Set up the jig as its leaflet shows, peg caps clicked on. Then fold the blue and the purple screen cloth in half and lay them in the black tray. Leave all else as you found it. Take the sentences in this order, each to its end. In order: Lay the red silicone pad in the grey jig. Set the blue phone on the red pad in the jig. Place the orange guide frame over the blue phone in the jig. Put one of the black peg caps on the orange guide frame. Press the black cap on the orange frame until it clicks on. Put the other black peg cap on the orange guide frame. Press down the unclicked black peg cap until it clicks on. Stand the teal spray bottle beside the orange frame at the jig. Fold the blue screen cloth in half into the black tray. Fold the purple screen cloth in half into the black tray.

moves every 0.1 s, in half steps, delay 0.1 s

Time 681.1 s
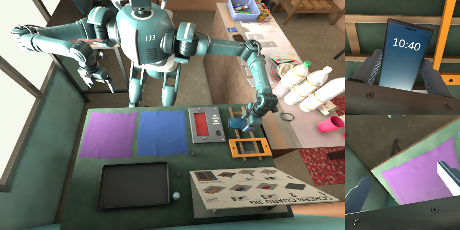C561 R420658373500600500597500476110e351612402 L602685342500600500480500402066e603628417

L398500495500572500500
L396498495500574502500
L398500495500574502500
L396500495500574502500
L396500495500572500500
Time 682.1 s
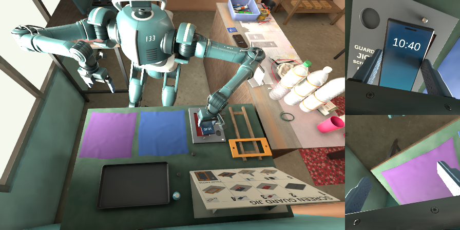C561 R420658373500600500597500476110e351612402 L552685340499600500401499487066e601625399

L490498501
hold
L500500500
hold
L499506504
L498520512500500498500
L498532514501500496500
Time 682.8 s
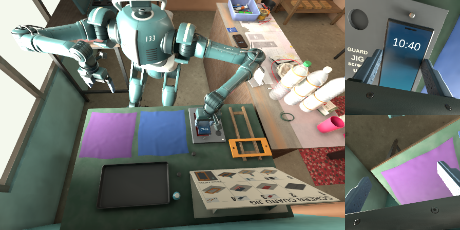C561 R420658373500600500597500476110e351612402 L549686341499600500400499493066e600625396

L499534510
L499530504
L500524500
L500516500
hold
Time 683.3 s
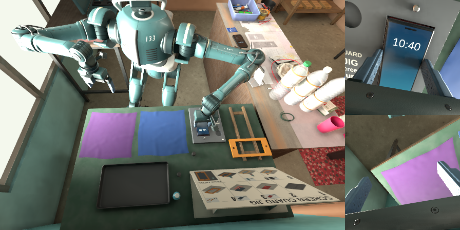C561 R420658373500600500597500476110e351612402 L549694343501600500400501493066e600625396

hold
L500500500500500500500
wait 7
L500500500500500500540
L500500500500500500540
L500500500500500500540
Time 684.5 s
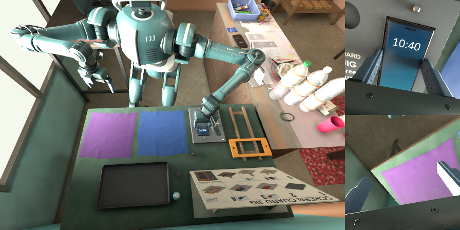C561 R420658373500600500597500476110e351612402 L549694343500600500400500493068e600625396

L500500500500500500533
hold
hold
hold
hold
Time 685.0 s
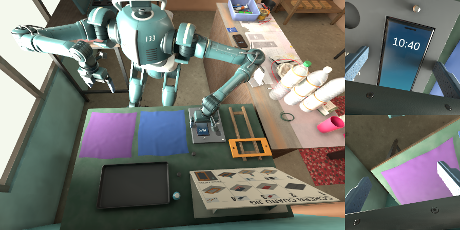C561 R420658373500600500597500476110e351612402 L549694343500600500400500493110e600625396

hold
L502490500
L502474498500500498500
L519462492500488498500
L542458483500470500500
L572466471500448502500
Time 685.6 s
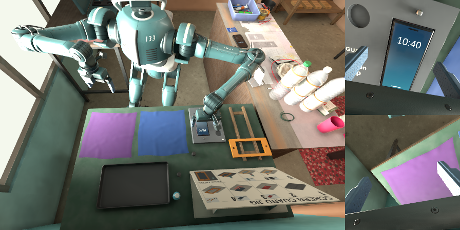C561 R420658373500600500597500476110e351612402 L552689342501600500401501487110e600625397

L592478461500434500500
L604490457500428500500
L607492455500426500500
L607492455500426500500
L605492455500426500500
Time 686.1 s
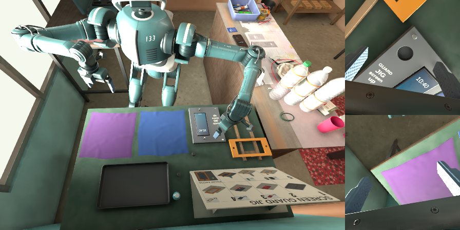C561 R420658373500600500597500476110e351612402 L577684331500600501426500432110e602625401

L605494455498426498500
L605492455498428498500
L600492456500430498500
L594494460500436500500
L575494467498448498500
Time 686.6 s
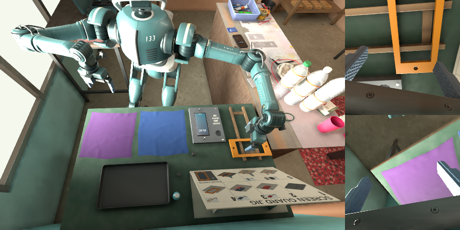C561 R420658373500600499597500476110e351612402 L604682319499600501484501401110e600624395

L551496476498464498500
L528498485500480498500
hold
hold
hold
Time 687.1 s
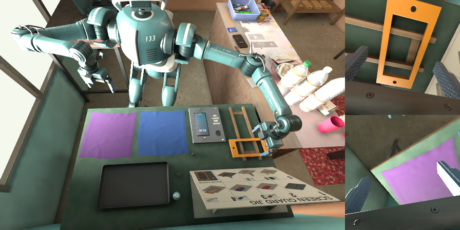C561 R420658373500600500597500476110e351612402 L613681314500600501507501400110e597624387

L500504500
L500520498
L501538496
L501552496500500502500
L500556498
